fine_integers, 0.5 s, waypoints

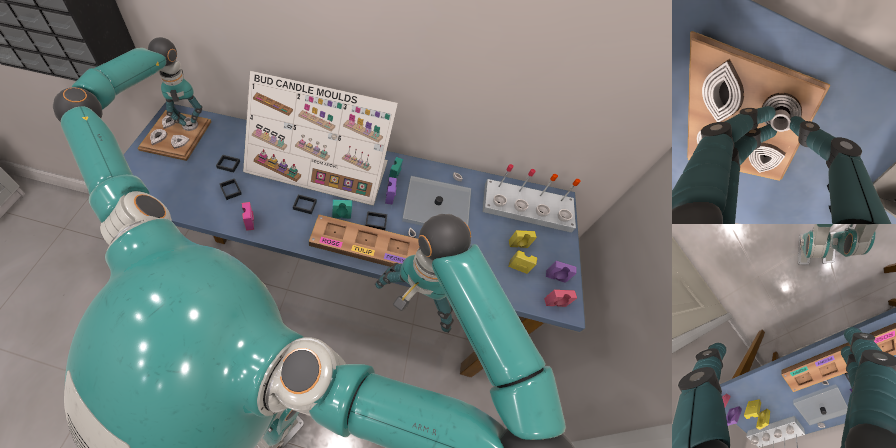R 332 -280 211, 0 0 -100, 0 100 0, 126, tips 0 -75 146, 12 74 147, -12 74 147. L 456 635 49, 1 -1 -100, 68 -73 1, 13, tips 0 14 146, 12 -17 146, -12 -15 147. Base. Camera -8 -343 929, 44 34 -83, 64 -76 3
33247,-27967,21100,1,31404,3,12610,0,-7490,14558,1152,7364,14673,-1151,7364,14673,45613,63478,4927,29131,11389,77,1332,0,1400,14601,1152,-1749,14642,-1151,-1536,14708,0,0,0

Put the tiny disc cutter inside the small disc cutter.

33225,-27943,21088,1,31403,3,12610,0,-7487,14560,1152,7360,14675,-1151,7360,14675,45726,63547,4334,29131,11393,88,0,0,773,14396,1152,-1316,14493,-1151,-1062,14579,4,-24,-1
